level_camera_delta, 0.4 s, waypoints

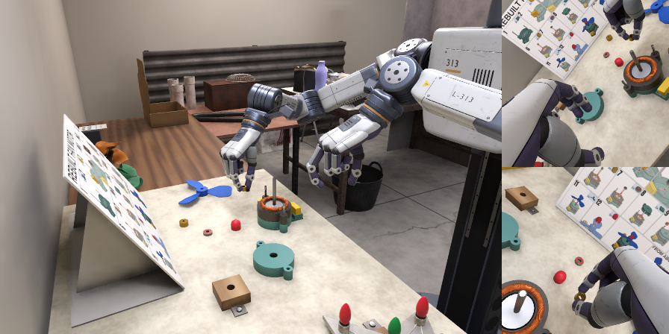R -26 373 794, 7 99 -12, -78 -2 -63, 2, tips 15 35 125, 16 59 126, 6 44 66, -10 41 59, -21 40 54. L 165 300 654, 0 100 0, 100 0 6, 50, tips 15 -14 124, 24 -80 125, 6 -80 125, -10 -40 66, -21 -40 59. Base. Camera 462, -1 38 92, 100 2 0

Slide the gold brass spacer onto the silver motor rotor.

R561444483499500501498t501507498i501493498m500500500r500500500l500500501 L500500500500500500499t500500500i500500500m500500500r500500499l500500499 B500500500
